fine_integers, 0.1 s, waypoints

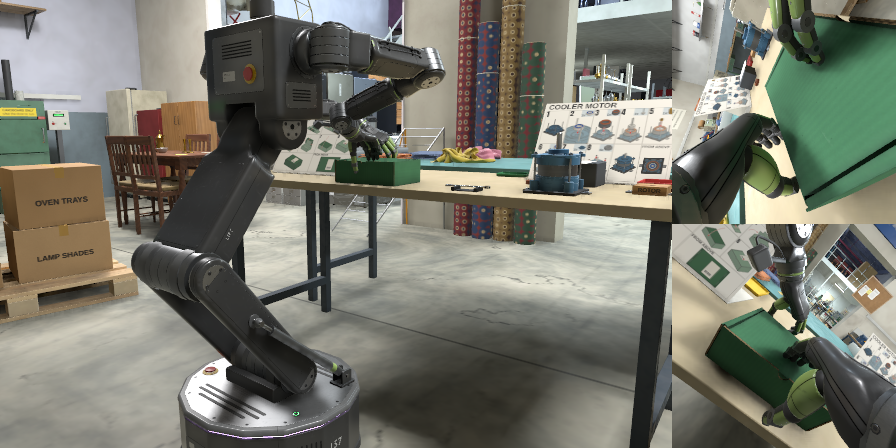R 449 10 853, 32 5 -94, 93 15 33, 89, tips 15 -4 124, 21 98 125, 4 101 125, -13 99 122, -28 99 105. L 636 71 847, 43 1 -90, -4 100 0, 60, tips 15 -9 124, 21 -84 125, 4 -84 125, -12 -85 122, -28 -87 110. Base. Camera -918 -1080 968, 74 65 -18, 66 -75 -1
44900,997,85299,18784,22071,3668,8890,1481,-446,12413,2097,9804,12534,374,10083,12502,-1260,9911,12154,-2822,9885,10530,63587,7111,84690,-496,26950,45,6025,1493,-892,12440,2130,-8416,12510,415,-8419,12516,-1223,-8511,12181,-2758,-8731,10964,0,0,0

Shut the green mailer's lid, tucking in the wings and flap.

44919,873,85728,18881,22183,3478,8405,1474,-522,12453,2105,9638,12598,360,9337,12601,-1254,9931,12151,-2840,9903,10547,63739,7122,85449,-495,26951,49,6094,1482,-905,12442,2199,-8423,12535,421,-8478,12514,-1220,-8528,12182,-2749,-8729,10965,13,-46,2
